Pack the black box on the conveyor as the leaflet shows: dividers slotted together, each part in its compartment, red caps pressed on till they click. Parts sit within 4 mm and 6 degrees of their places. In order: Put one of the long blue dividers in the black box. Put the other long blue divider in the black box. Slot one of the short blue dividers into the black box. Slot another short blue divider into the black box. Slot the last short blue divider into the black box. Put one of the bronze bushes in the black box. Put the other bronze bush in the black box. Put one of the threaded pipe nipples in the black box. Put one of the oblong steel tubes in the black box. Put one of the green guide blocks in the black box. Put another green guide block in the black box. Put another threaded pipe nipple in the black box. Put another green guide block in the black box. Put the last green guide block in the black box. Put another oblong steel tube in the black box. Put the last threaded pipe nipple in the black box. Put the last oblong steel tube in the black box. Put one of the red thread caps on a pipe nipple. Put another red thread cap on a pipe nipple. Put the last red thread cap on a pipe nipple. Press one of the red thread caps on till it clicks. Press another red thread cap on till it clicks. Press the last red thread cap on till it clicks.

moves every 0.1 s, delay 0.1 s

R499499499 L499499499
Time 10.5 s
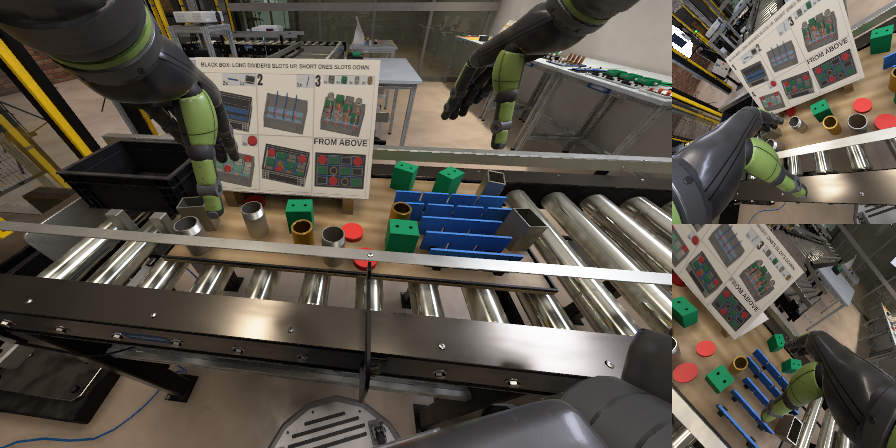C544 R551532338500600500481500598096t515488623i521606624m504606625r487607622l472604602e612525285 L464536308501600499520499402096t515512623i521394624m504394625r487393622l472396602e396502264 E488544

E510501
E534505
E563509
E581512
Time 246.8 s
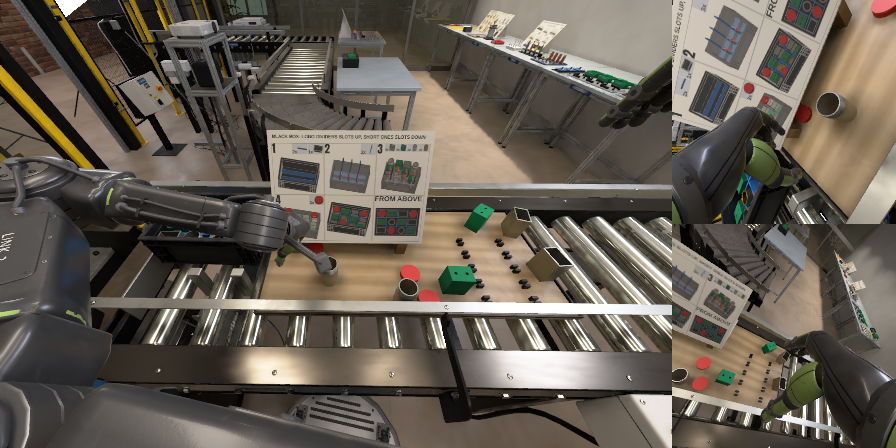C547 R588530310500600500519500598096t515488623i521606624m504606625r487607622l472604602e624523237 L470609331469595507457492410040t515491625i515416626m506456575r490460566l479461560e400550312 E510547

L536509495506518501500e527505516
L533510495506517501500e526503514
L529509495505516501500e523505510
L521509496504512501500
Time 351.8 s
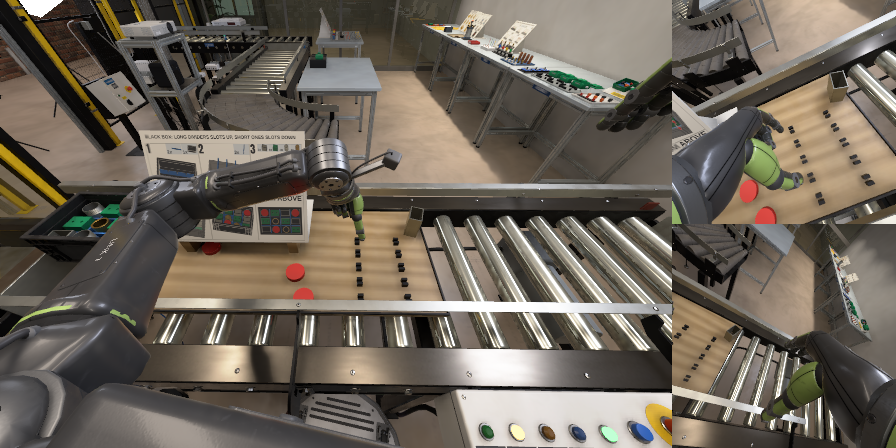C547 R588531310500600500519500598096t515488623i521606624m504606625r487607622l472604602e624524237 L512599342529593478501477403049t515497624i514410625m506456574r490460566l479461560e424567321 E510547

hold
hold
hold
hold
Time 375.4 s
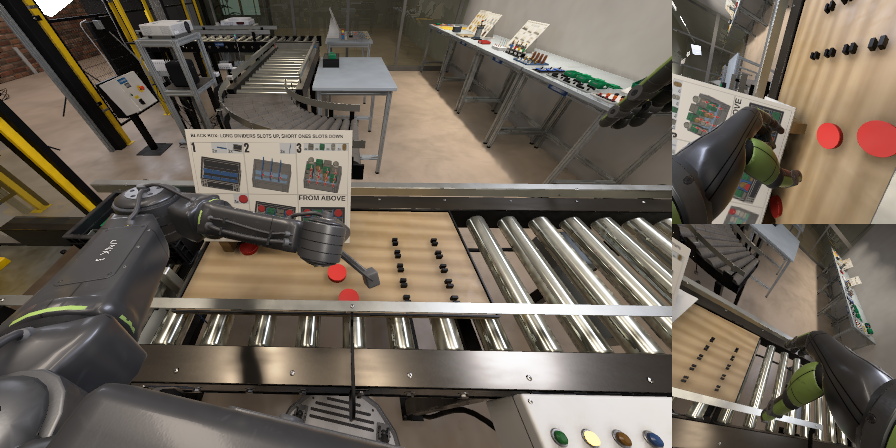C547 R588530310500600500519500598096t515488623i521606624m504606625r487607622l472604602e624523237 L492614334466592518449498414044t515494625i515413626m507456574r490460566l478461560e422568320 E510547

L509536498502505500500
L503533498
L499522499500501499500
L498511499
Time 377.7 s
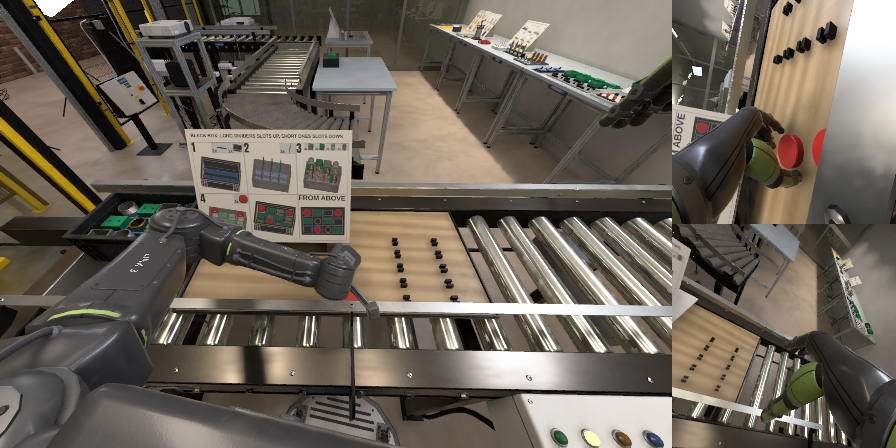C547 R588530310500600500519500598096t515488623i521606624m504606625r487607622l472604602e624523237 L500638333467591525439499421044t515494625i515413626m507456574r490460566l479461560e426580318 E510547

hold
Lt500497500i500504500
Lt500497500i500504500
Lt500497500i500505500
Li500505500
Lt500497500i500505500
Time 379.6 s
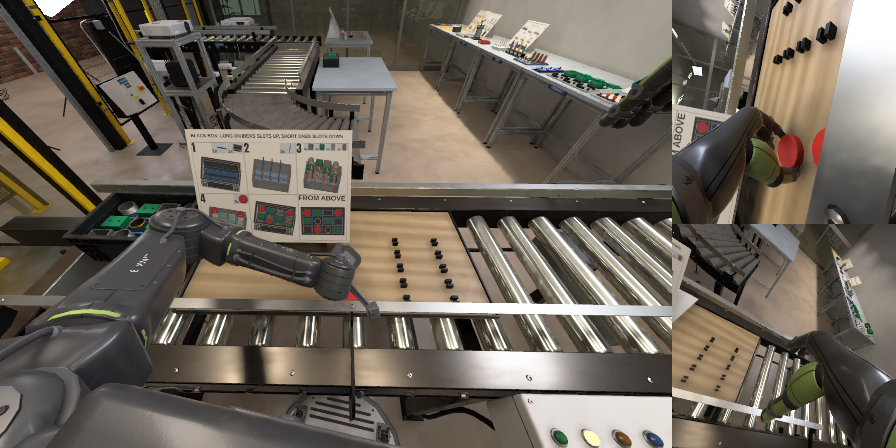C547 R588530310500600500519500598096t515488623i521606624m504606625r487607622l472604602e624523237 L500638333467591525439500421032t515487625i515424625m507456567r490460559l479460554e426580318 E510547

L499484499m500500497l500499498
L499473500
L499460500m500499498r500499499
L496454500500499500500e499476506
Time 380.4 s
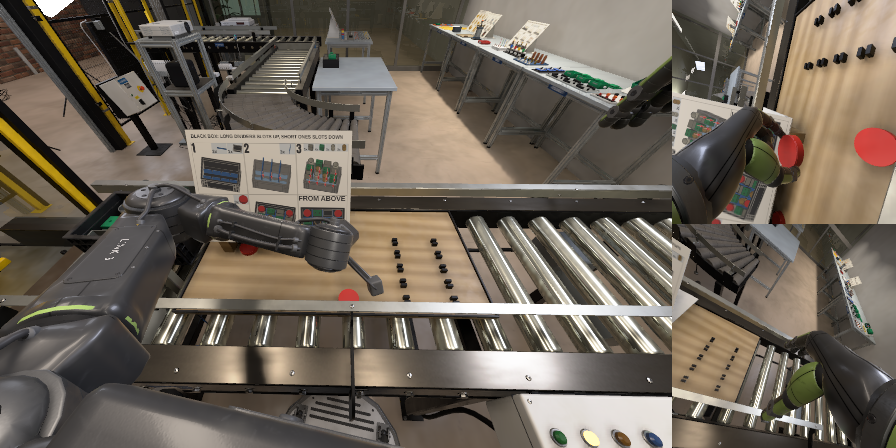C547 R588530310500600500519500598096t515488623i521606624m504606625r487607622l472604602e624523237 L495613335466591523443500418033t515487625i515424625m507455563r490458556l478459551e422567321 E510547

L453480517500485501500
L452480518500484501500
L451480517500485500500e467486484
L451482516500485500500e469487483
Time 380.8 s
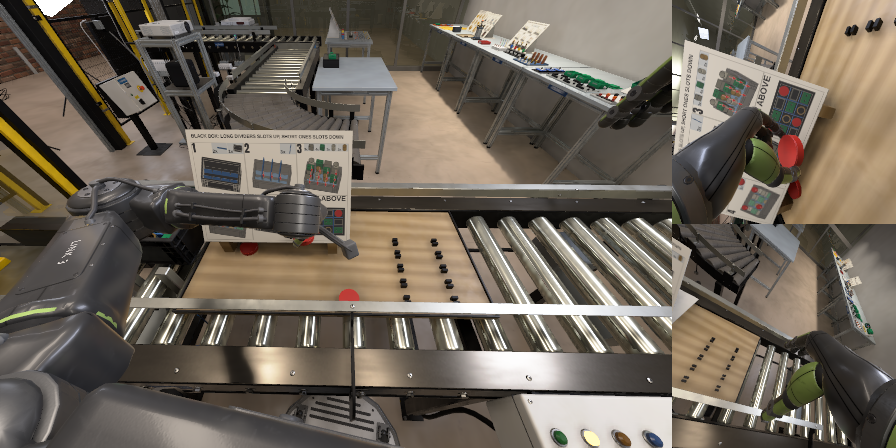C547 R588530310500600500519500598096t515488623i521606624m504606625r487607622l472604602e624523237 L476604342462591515462499408033t515487625i515424625m507455563r490458556l478458551e409562316 E510547

L449486513500485500500e468490480
L447491508500485501500e469493478
L446495504500485501500
L445498502500484500500
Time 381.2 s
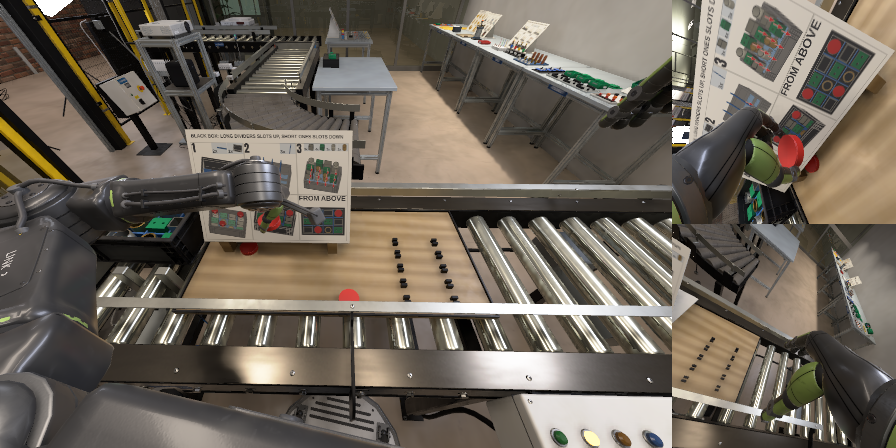C547 R588530310500600500519500598096t515488623i521606624m504606625r487607622l472604602e624523237 L458599348460591507480499402033t515487625i515424625m507455563r490458556l478458551e394558308 E510547

L446499502500485500500
L446499502500485500500
L445500501500485501500
L445500501500485501500
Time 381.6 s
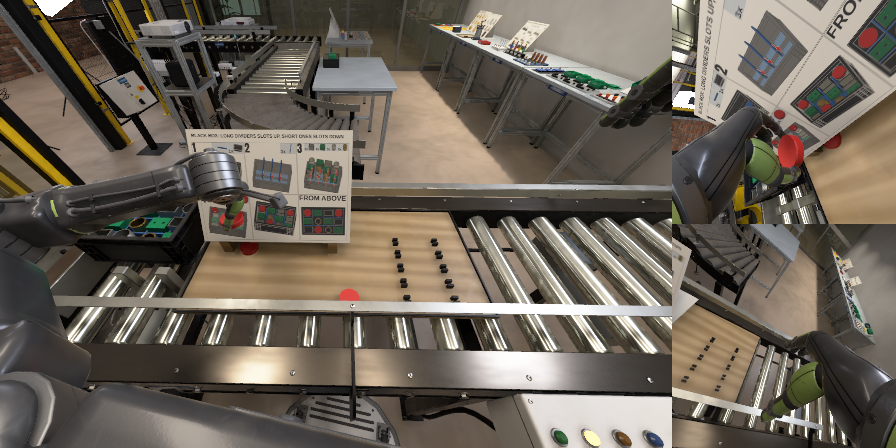C547 R588530310500600500519500598096t515488623i521606624m504606625r487607622l472604602e624523237 L432598349459591496506499400033t515487625i515424625m507455563r490458556l478458551e382557296 E510547

L445499501500485500500
L445499501500485500500
L445499500500485501500
L445499501500485501500
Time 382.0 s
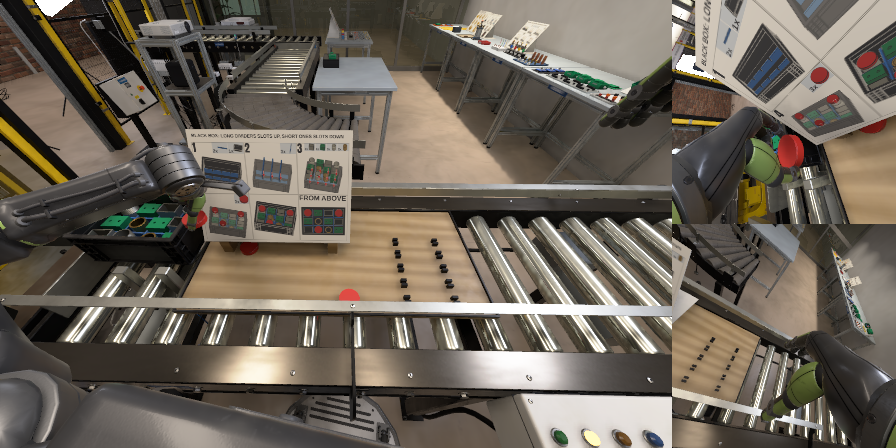C547 R588530310500600500519500598096t515488623i521606624m504606625r487607622l472604602e624523237 L408598350461591487528498404033t515487625i515424625m507455563r490458556l478458551e374556284 E510547

L445500502500485501500
L446502503500485500500
L446505504500485500500
L447508506501485501500
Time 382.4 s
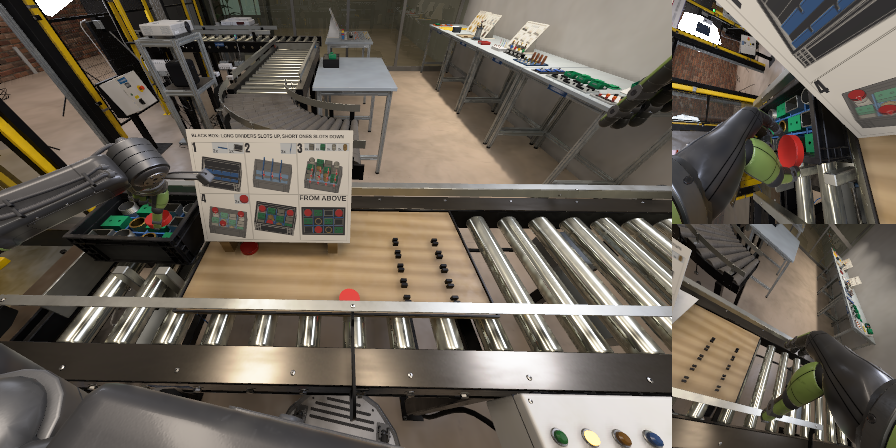C547 R588530310500600500519500598096t515488623i521606624m504606625r487607622l472604602e624523237 L385599351465591478549498413033t515487625i515424625m507455563r490458556l478458551e371555277 E510547

L447510507501485501500e499499501
L447510508500485501500e502499506
L449509508500486501500
L454509507501488501500
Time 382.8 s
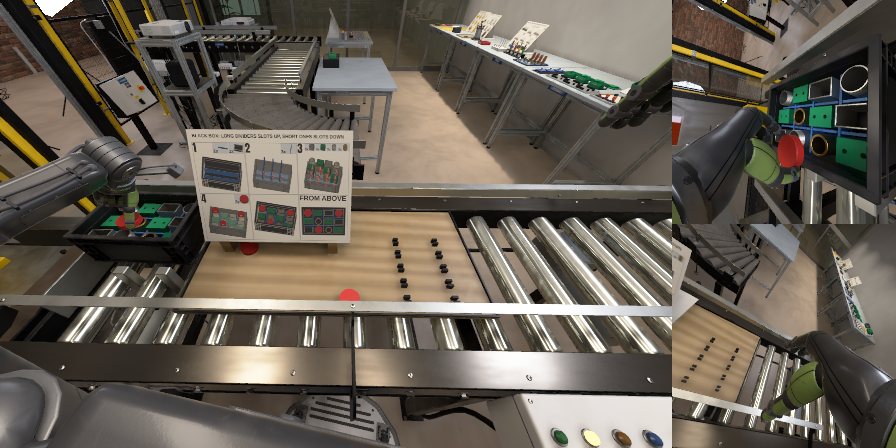C547 R588530310500600500519500598096t515488623i521606624m504606625r487607622l472604602e624523237 L362603354471591470567497426033t515487625i515424625m507455563r490458556l478458551e371555277 E510547

L465506504501490501500
L478503503501493501500
L491500501
L499499500
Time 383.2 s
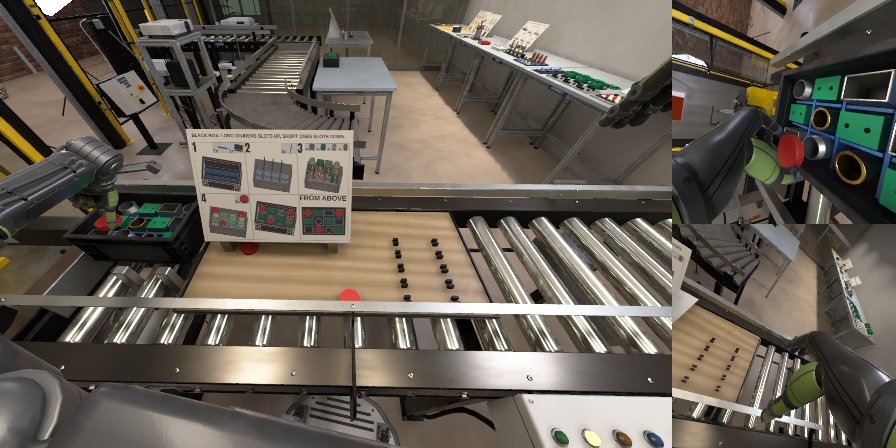C547 R588530310501600500519500598096t515488623i521606624m504606625r487607622l472604602e625523237 L347607357476591466578497437033t515487625i515424625m507455563r490458556l478458551e373556281 E510547

hold
L501498499500500501500
hold
L501499499
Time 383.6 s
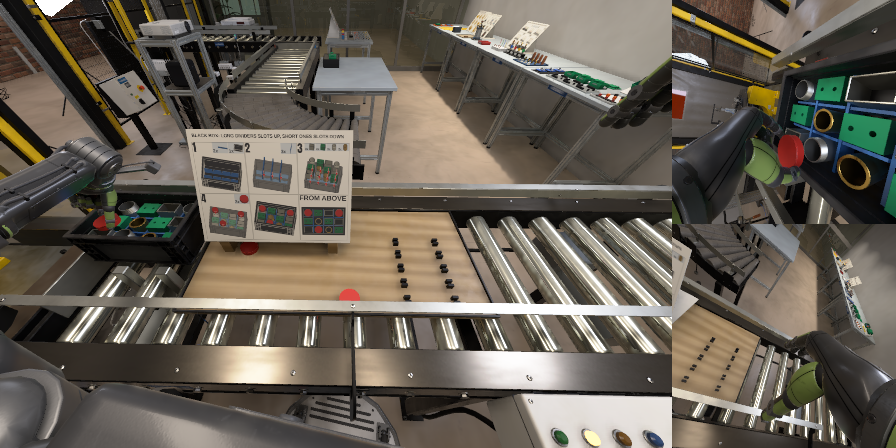C547 R588530310500600500519500598096t515488623i521606624m504606625r487607622l472604602e624523237 L346607357475591466578498437033t515487625i515424625m507455563r490458556l478458551e373556281 E510547

L501501500
L502505501501500499500
L502511500502500499500
L501515499502500499500
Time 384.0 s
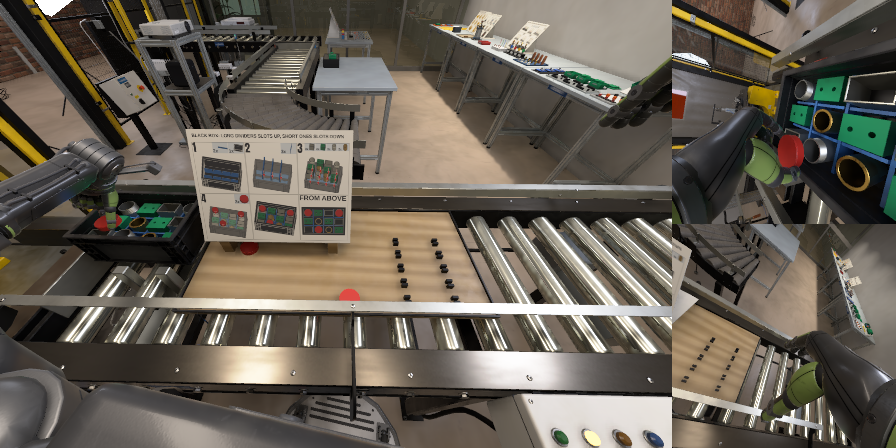C547 R588530310501600500519500598096t515488623i521606624m504606625r487607622l472604602e624523237 L346608358475591467578498438033t515487625i515424625m507455563r490458556l478458551e374557282 E510547

L501516498
L501514498
L501510497
L500505498
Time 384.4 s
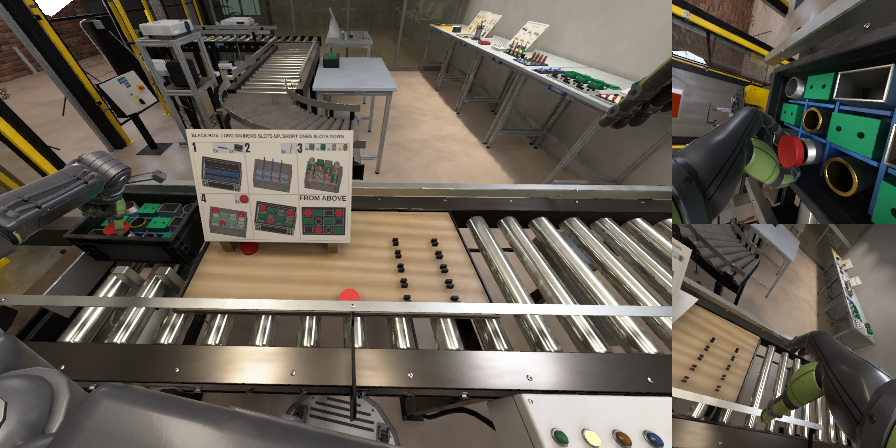C547 R588530310501600500519500598096t515488623i521606624m504606625r487607622l472604602e624523237 L346615357476592468578498438033t515487625i515424625m507455563r490458556l478458551e374558281 E510547

hold
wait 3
L501498499
L502498498
L503498498t499487498i502512498
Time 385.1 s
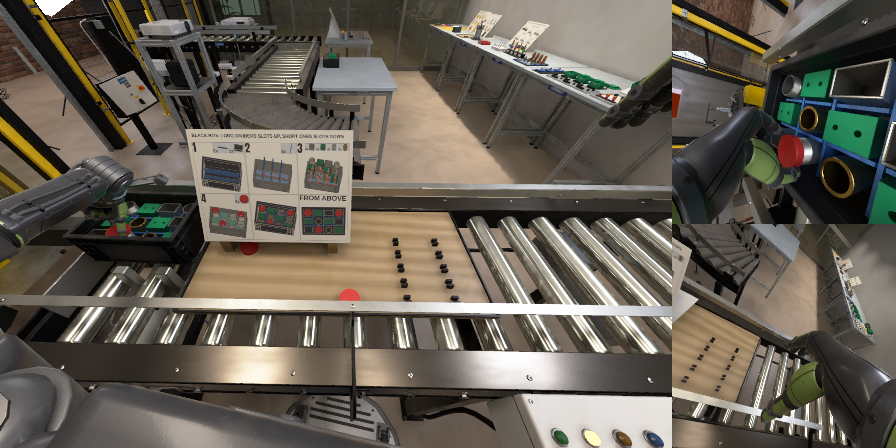C547 R588530310501600500519500598096t515488623i521606624m504606625r487607622l472604602e624523237 L346617357476592468578499438033t515487625i515424625m507455563r490458556l478458551e374559281 E510547

hold
hold
hold
hold
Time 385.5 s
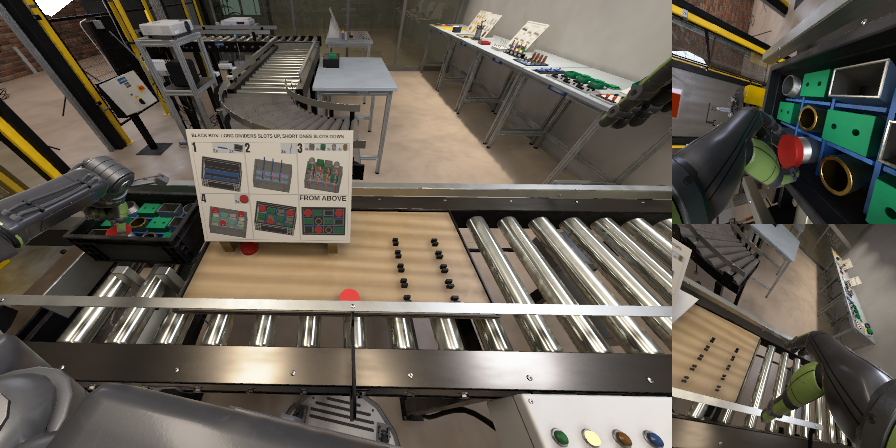C547 R588530310501600500519500598096t515488623i521606624m504606625r487607622l472604602e624523237 L347617357476592468578499438032t513487624i515424625m507455563r490458556l478458551e373559281 E510547

L500499500t502488499
hold
L499500500499501500500
hold
hold
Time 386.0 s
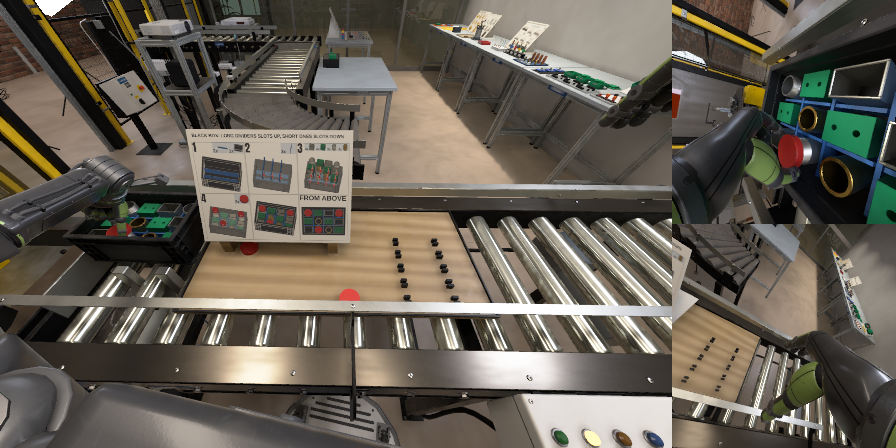C547 R588530310501600500519500598096t515488623i521606624m504606625r487607622l472604602e624523237 L346617357476591468578498437032t514487624i515424625m507455563r490458556l478458551e374559282 E510547

hold
L500499498
L500499498501499500500
L500501498
L501502498501500499500
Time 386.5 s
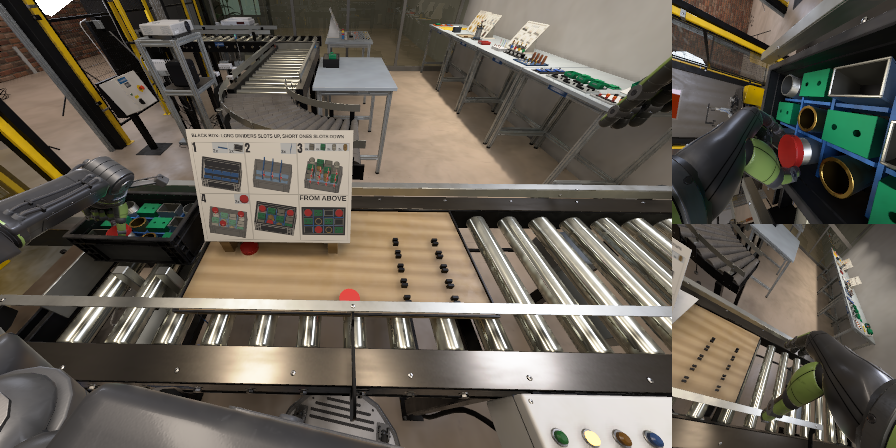C547 R588530310501600500519500598096t515488623i521606624m504606625r487607622l472604602e624523237 L346617357476592468578498437032t514487624i515424625m507455563r490458556l478458551e374559282 E510547

L501504498
L501504499
L501504499
L501502499t501490500i500509499
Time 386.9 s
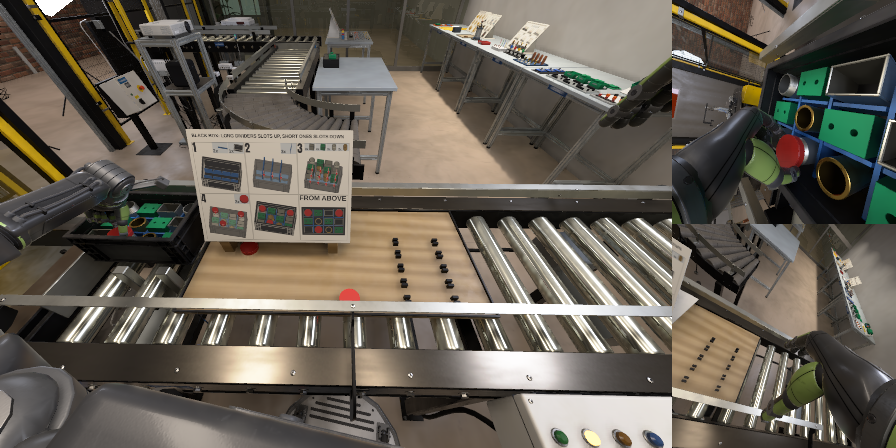C547 R588530310500600500519500598096t515488623i521606624m504606625r487607622l472604602e624523237 L346620357477592468578498437032t514487624i515424625m507455563r490458556l478458551e374559281 E510547

L501500499t500497500i500503500
L501499499t500501500i500499500
Lt500503500i501497500
Lt500504500i500497500
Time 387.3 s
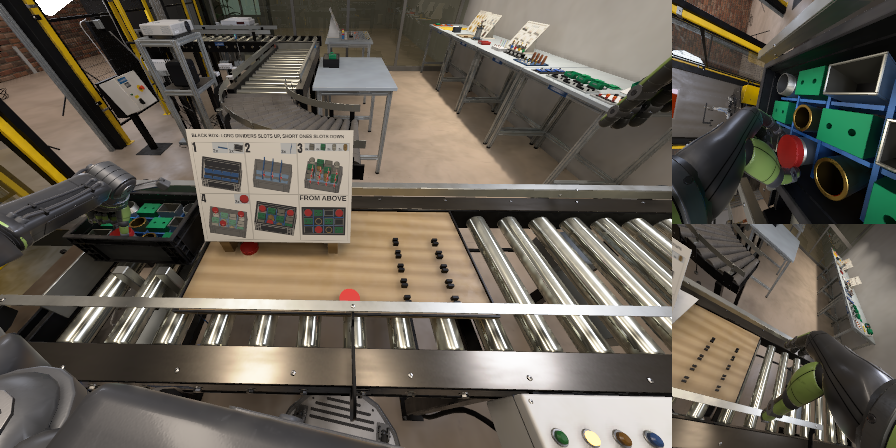C547 R588530310501600500519500598096t515488623i521606624m504606625r487607622l472604602e624523237 L346620357477592468578498437035t514488624i515423626m507455563r490458556l478458551e374559281 E510547

hold
hold
Li500499500
Lt500503500
hold
Lt499503499
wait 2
L500490498
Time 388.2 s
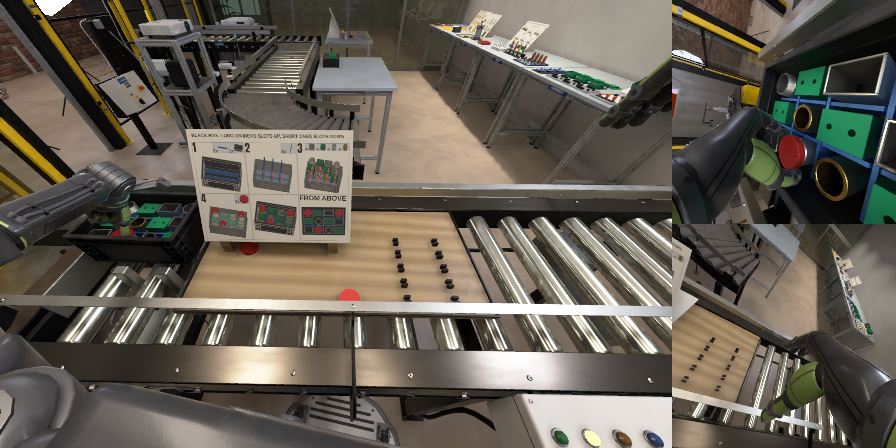C547 R588530310501600500519500598096t515488623i521606624m504606625r487607622l472604602e624523237 L346620357477592468578498437039t515492624i515420626m507455563r490458556l478458551e374559281 E510547

L501481498t498507500i500494500m500501502r500501502l500501501
L505471497499501499500t498507500m500501506r500501504
L511466497498503497500t498507500m500501508l501502505
L520470495496505493500m500501507r500501507l501501503
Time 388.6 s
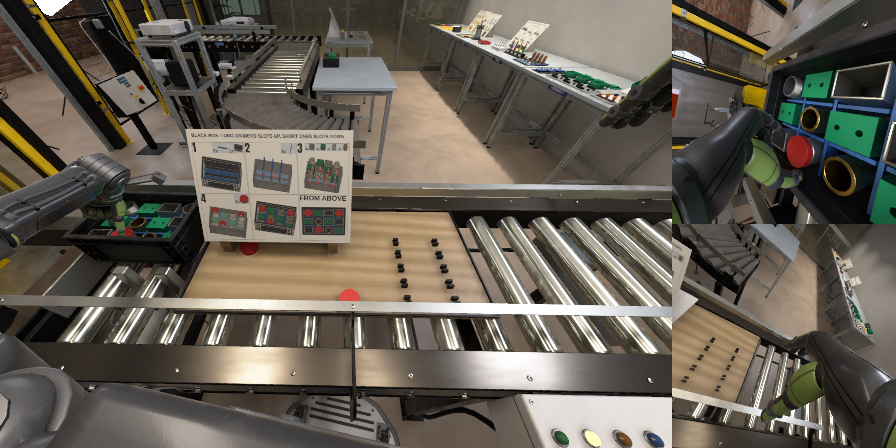C547 R588530310501600500519500598096t515488623i521606624m504606625r487607622l472604602e625523237 L347614357477592468578497437043t517493624i515415626m507456565r490459558l478459552e373558280 E510547

L529477494494507489500t499499500m500500506r500501505l501502504
L534484494492509486500t501496501r500501505l501501503
L537488494491509485500t501495501
L538489494491509486500t501497500l500500502e502495507
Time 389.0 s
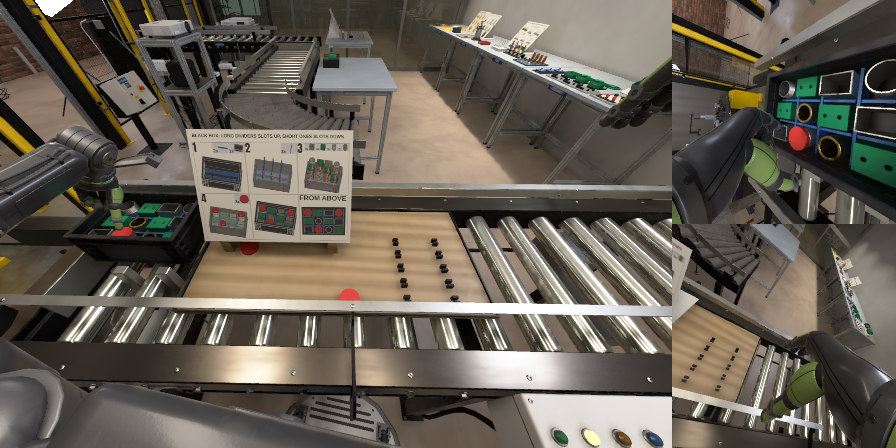C547 R588530310500600500519500598096t515488623i521606624m504606625r487607622l472604602e624523237 L358604355487592462569481430046t514496624i515414626m507457573r490460564l479461557e372556280 E510547

L537490494491510486500e503495507
L538491493493511486500l500500501e502497504
L540494491496511488500l500499501e500499500
L543497489500513491500
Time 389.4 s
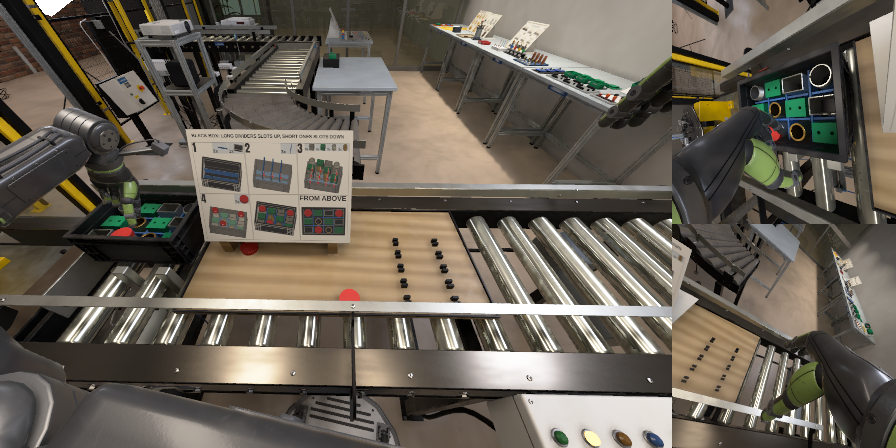C547 R588530310501600500519500598096t515488623i521606624m504606625r487607622l472604602e624523237 L372601352498588453555462426043t515493624i515414626m507457574r490460566l479462558e373554282 E510547

L545501488503515492500
L546503488505516493500
L546504488506517494500
L546504488507517494500
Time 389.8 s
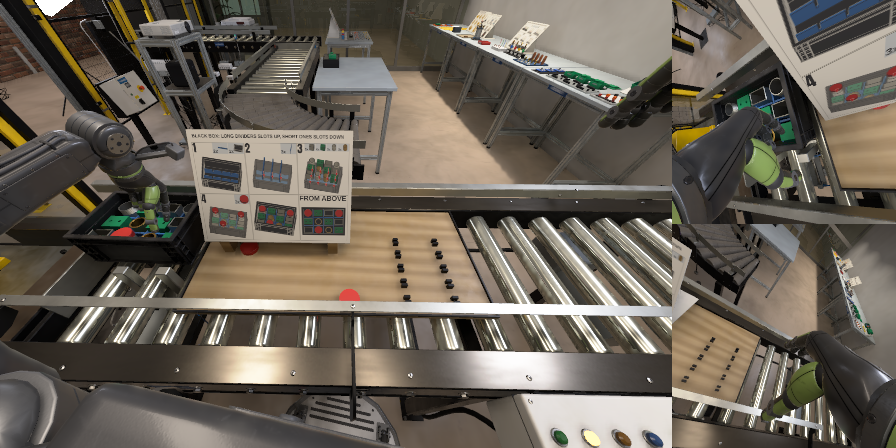C547 R588530310500600500519500598096t515488623i521606624m504606625r487607622l472604602e624523237 L393601347498589455529457415043t515493624i515414626m507457574r490460566l478461559e372554278 E510547

L546504488507517494500
L546504487506517494500
L546505487506517493500
L546505488505517492500
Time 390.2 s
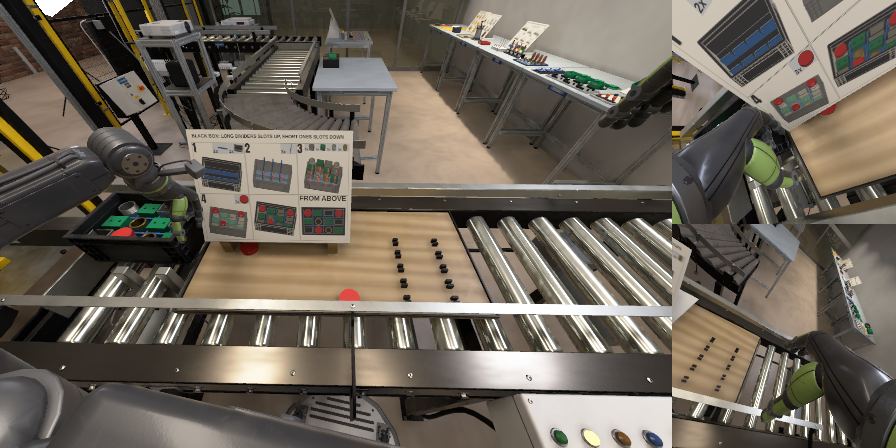C547 R588530310500600500519500598096t515488623i521606624m504606625r487607622l472604602e624523237 L412603342495593464503465407043t515493624i515414626m507457574r490460566l478461559e370555275 E510547

L546505488504517492500
L545504488503517492500
L545504488503517491500
L545504488502517491500e504502511
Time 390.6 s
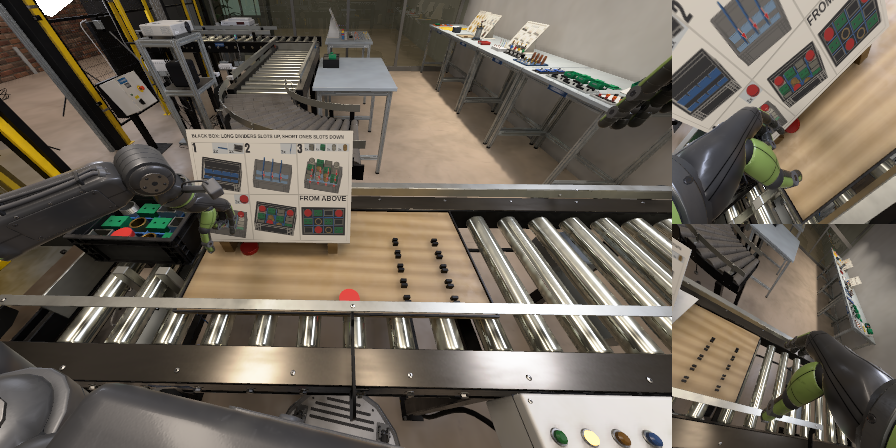C547 R588530310500600500519500598096t515488623i521606624m504606625r487607622l472604602e624523237 L431606337497596471476471407043t515493624i515414626m507457574r490460566l478461559e371556277 E510547

L545505488502516491500e506501514
L545505488502517491500
L545505488502517491500
L544504488501517491500
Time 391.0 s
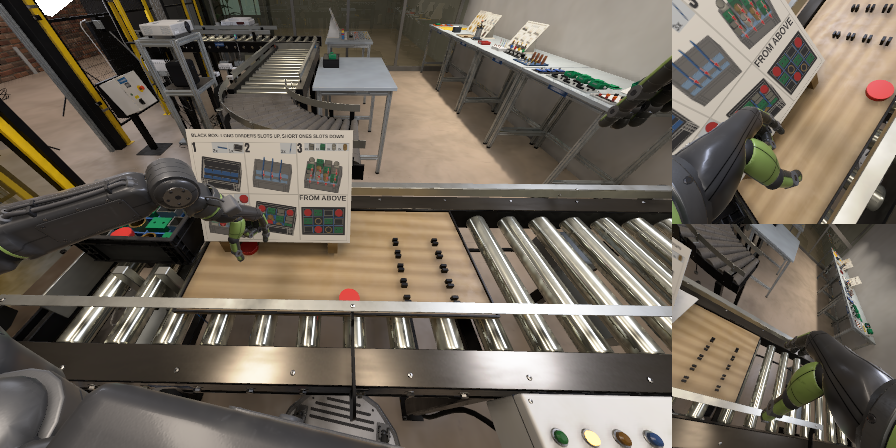C547 R588530310500600500519500598096t515488623i521606624m504606625r487607622l472604602e624523237 L451608333503597474450479416043t515493624i515414626m507457574r490460566l478461559e374557283 E510547

L544505489500517492500
L545505489499516492500
L545505489498517492500
L545505489498517491500
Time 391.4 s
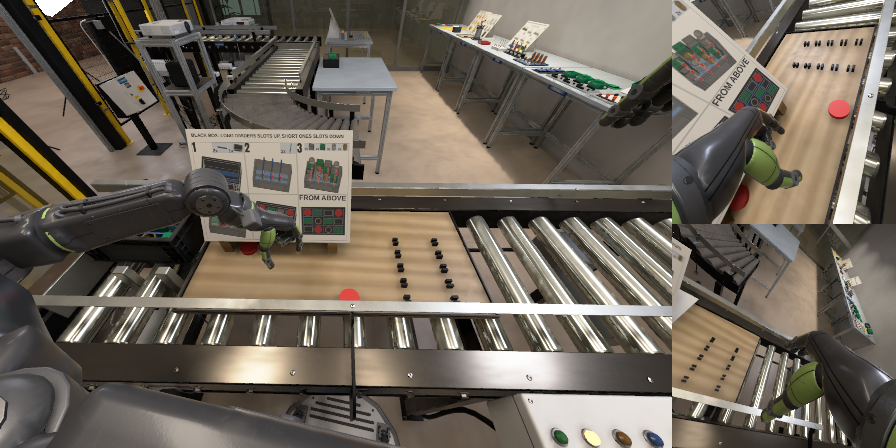C547 R588530310500600500519500598096t515488623i521606624m504606625r487607622l472604602e624523237 L470610328508596473428486432043t515493624i515414626m507457574r490460566l478461559e380561292 E510547

L545505489497517491500
L544505489497517492500
L544506489497517492500e531514525
L540511490498515493500
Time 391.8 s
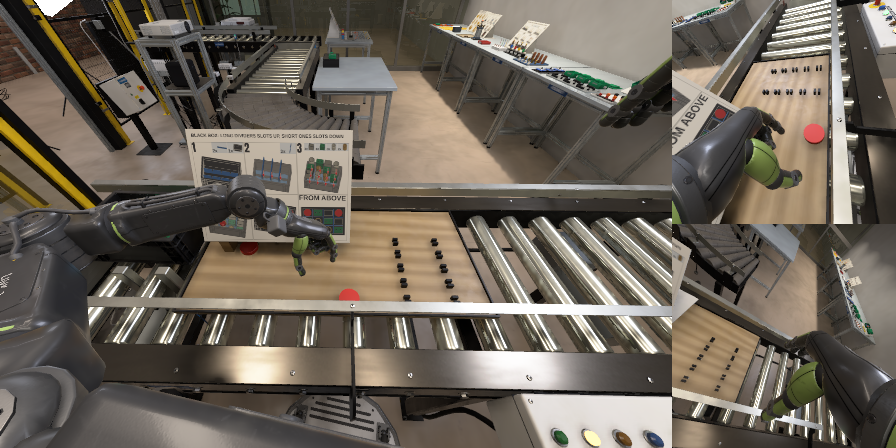C547 R588530310500600500519500598096t515488623i521606624m504606625r487607622l472604602e624523237 L490612323511593466412493453043t515493624i515414626m507457574r490460566l478461559e391568303 E510547

L534517492498512494500
L522529494499508496500
L510536496500504497500
L502531498
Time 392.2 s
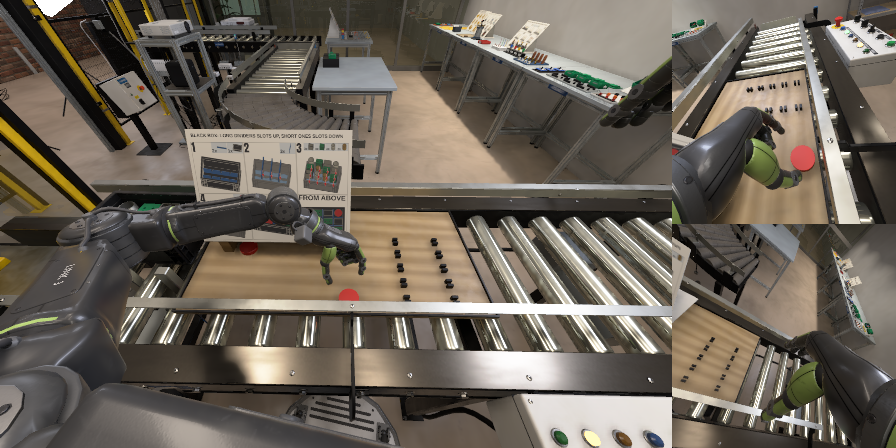C547 R588530310500600500519500598096t515488623i521606624m504606625r487607622l472604602e624523237 L504618319512591461405499469043t515493624i515414626m507457574r490460566l478461559e403575310 E510547

L499522499
L498511499500500500500
L499503499
hold
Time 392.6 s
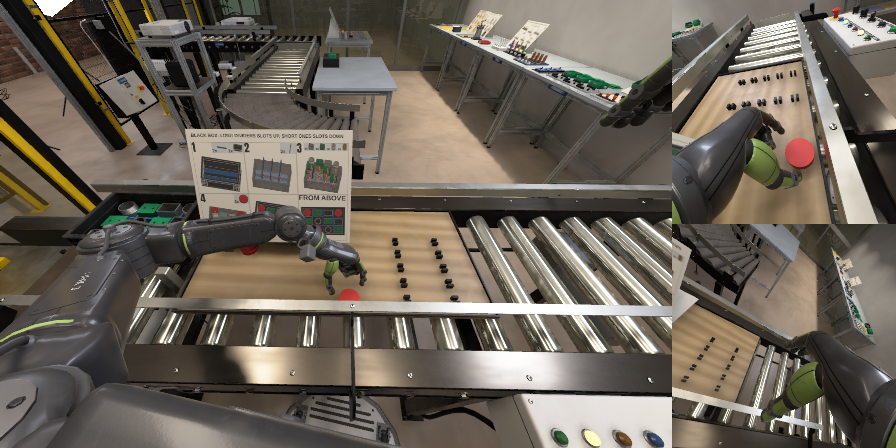C547 R588530310500600500519500598096t515488623i521606624m504606625r487607622l472604602e624523237 L505631319513591460404501471043t515493624i515414626m507457574r490460566l478461559e405581309 E510547

hold
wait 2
L498499500
L497499500
hold
